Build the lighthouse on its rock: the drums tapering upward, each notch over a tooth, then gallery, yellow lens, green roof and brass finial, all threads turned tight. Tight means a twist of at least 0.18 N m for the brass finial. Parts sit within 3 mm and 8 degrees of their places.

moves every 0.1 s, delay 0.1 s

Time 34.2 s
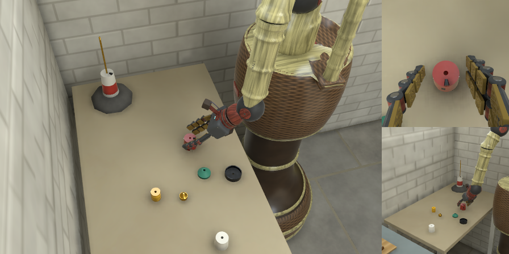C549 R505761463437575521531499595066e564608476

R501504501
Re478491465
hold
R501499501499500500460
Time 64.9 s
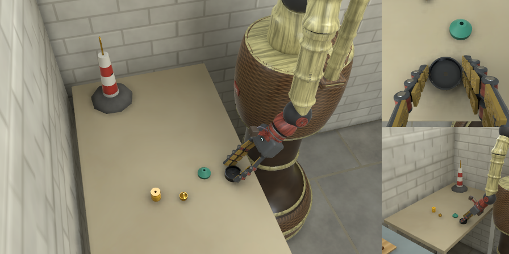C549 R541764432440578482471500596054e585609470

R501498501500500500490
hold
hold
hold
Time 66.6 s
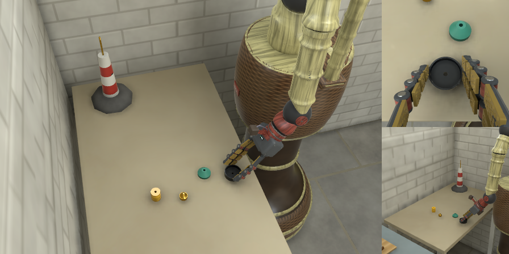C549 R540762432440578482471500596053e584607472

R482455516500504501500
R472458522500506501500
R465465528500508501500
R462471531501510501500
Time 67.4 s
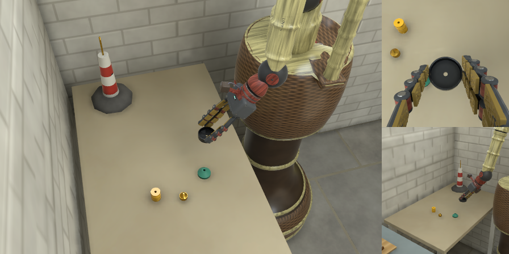C549 R516734452438578493489500599053e575583492

R460473533501510502500
R461473532501510501500
R460473532501510501500
R460474532501510501500
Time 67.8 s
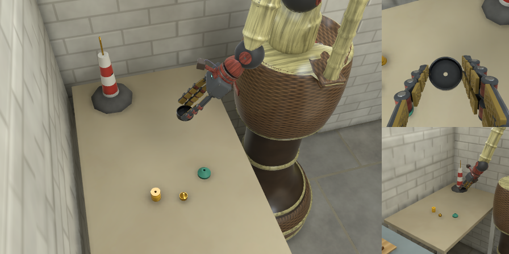C549 R499723466438578501503501600053e572576500

R460474532500510501500
R460473532500510501500
R460474533501509501500
R459474533501509501500
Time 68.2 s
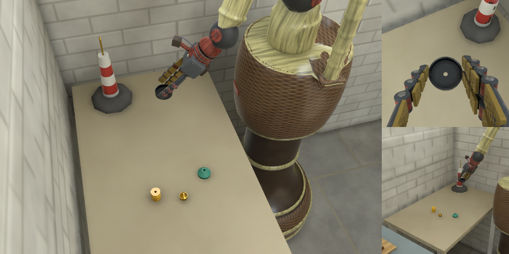C549 R482713479438578510517501599053e568569505

R459475533501510501500
R459475533501510501500
R459475533500510501500
R458475534500510500500
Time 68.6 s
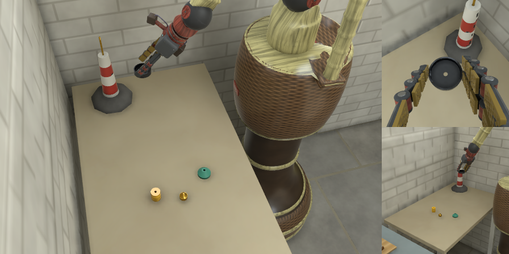C549 R464702493440578518530500596053e561564507

R459476534501510500500
R458477533501510501500
R459478533501509501500
R462482532500509501500
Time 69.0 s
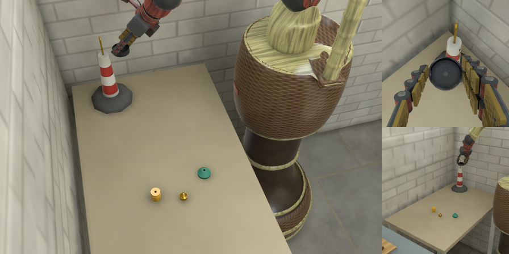C549 R447693507444578527543500590053e552560509

R466486529500508501500
R473491522501506501500
R482494515501504501500
R492497508
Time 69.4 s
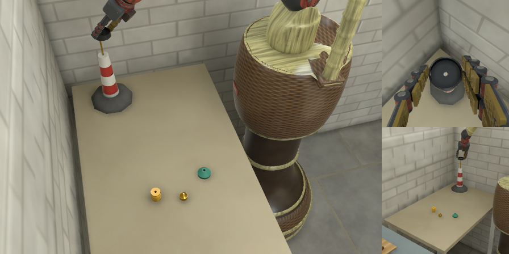C549 R432687519447578533553500585053e543561511

hold
R501498501
hold
hold
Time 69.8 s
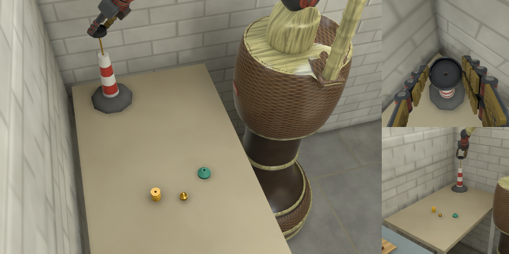C549 R430687521447578534554500584053e541561511

R501501501
R501502501
R501504501
R501504501
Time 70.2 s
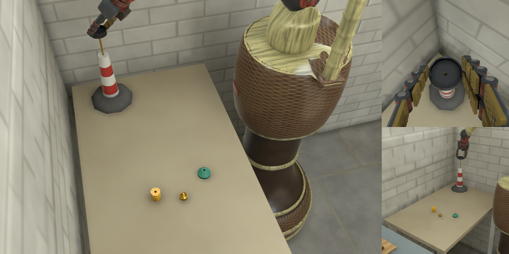C549 R429688521447578534554500584053e541562511

R501504501
R501503501
R501504501
R501504501
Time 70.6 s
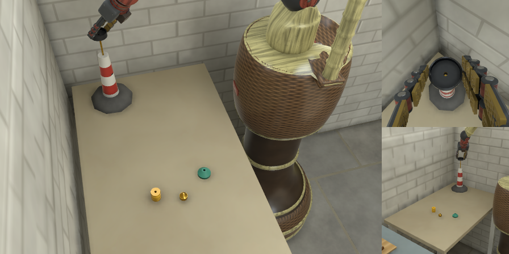C549 R429690521447578534554500584053e539563511

R501505501
R501505501
hold
R501500501
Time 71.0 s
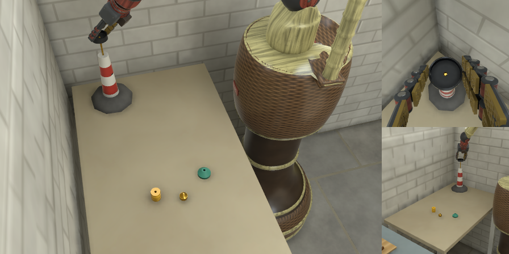C549 R429693521447578534554500584053e538564511

hold
hold
R501507501
R501517501
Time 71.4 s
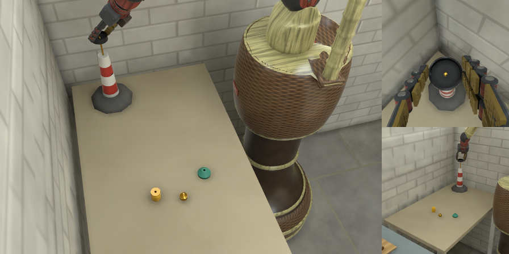C549 R429693521447578534554500584053e538565511

R501525501
R501527501
R501524501
R501518501
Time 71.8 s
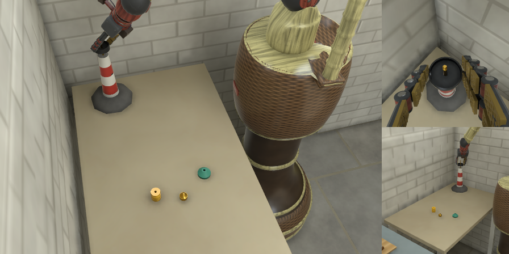C549 R429705521447578535554499584053e533570510

R502512501
R502508501
hold
R501502501
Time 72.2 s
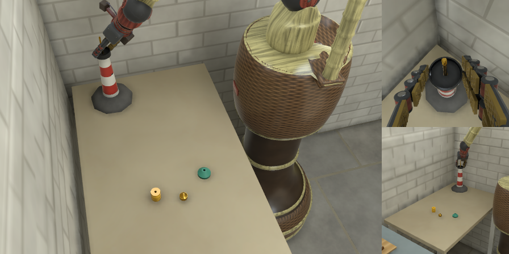C549 R429710521447577535554500584053e531574509

hold
hold
R501502501499500500515
hold
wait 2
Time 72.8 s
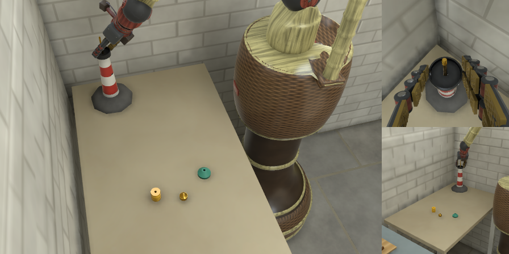C549 R429709521447577535554500584053e530575509

hold
hold
hold
hold
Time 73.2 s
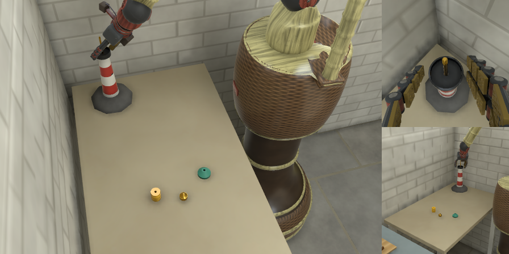C549 R429711521447578534554500584069e530575509

hold
hold
hold
R510496493500499500500
R519493482500498500480
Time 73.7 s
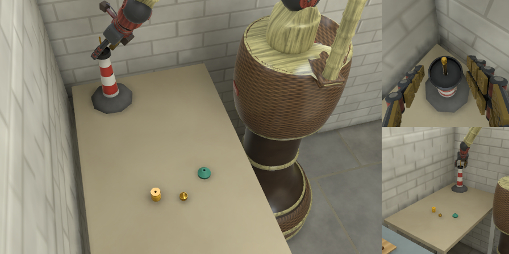C549 R429710521447578534554500584069e530575509

R526497469500496500500
R528504460501495501500
R528511455501495501500
R525514452500495500500
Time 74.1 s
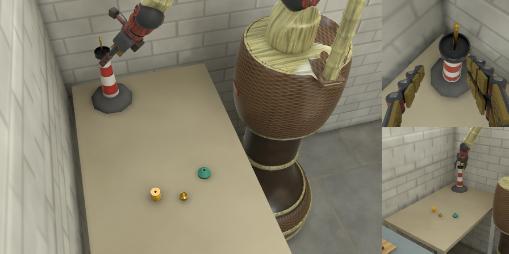C549 R439710509445577532550500587066e537573504

R523516453500494500500
R522516453499494500500
R523515454499494500500
R523515453500494500500
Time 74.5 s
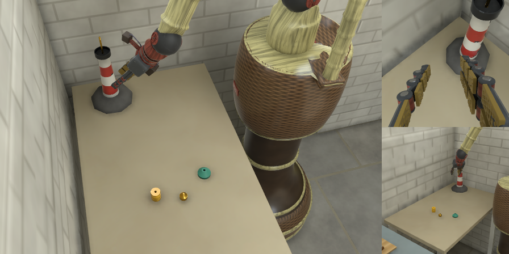C549 R448717487442576528543499590049e540577495

R523516453500494501500
R522517452499494501500
R521516452499494500500
R521516453500494500500
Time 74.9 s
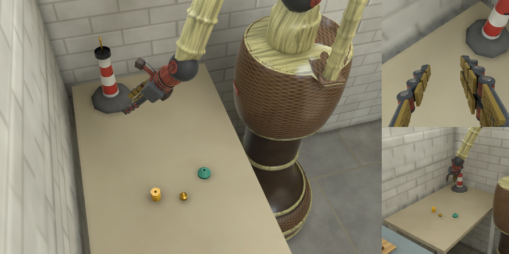C549 R458724466438575523535500594049e542582483

R521516453500494500500
R521517453499494501500
R521516453499493501500
R521516453499493500500
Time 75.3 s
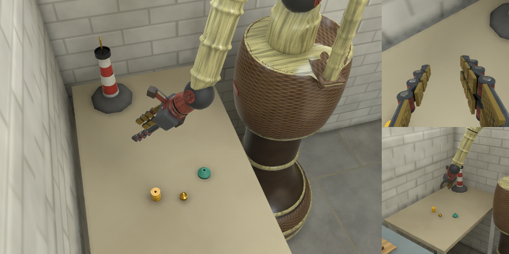C549 R466732445436575519527499596049e545589470

R521516452499494500500
R520517454499494500500
R518518458499494500500
R516517464499495501500
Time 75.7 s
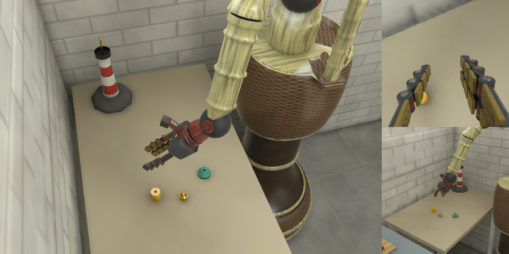C549 R475740424434574513519499598049e548597458

R512515474
R508511483499498500500
R504505493
R502500499
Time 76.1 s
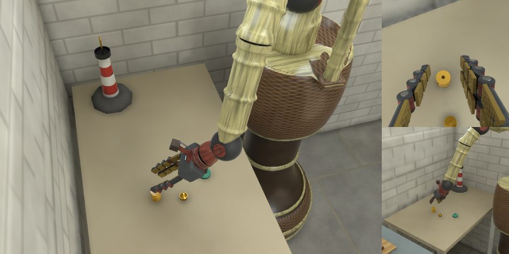C549 R480747411433574510514500599049e551605449

R501498502500499500500
hold
R500500501
R497508501
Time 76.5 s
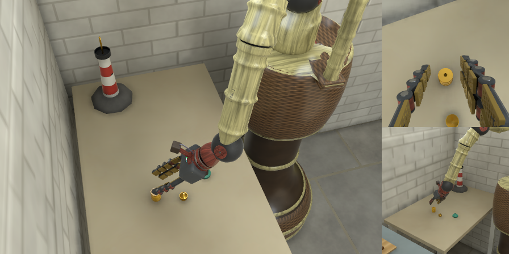C549 R481748410433574509513500599049e551605449

R495517502
R496523502
R498523501
R500518501
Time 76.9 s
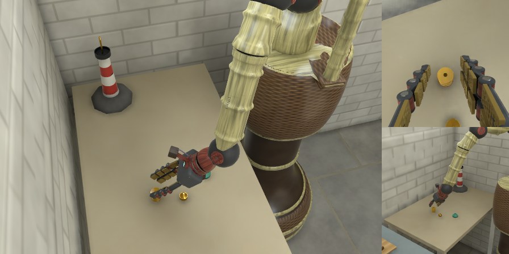C549 R479755410433574509513499599049e549611447

R500511502
hold
hold
R501498501
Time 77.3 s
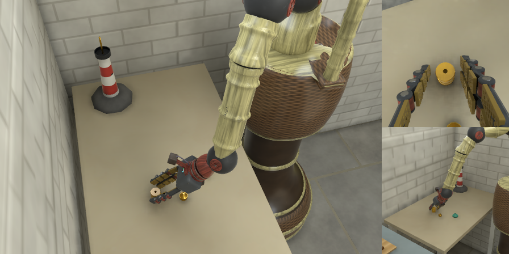C549 R478761410433574509513500599049e547616446

R501499501500500500460
R501499501500500500460
R501498501500500500460
Re493496489
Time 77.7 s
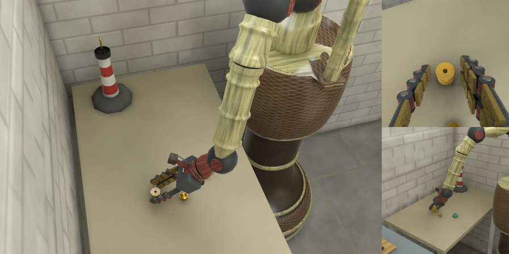C549 R478761410433574509513500599049e547616445

R501498501500500500460
R501499501500500500460
Re495499493
hold
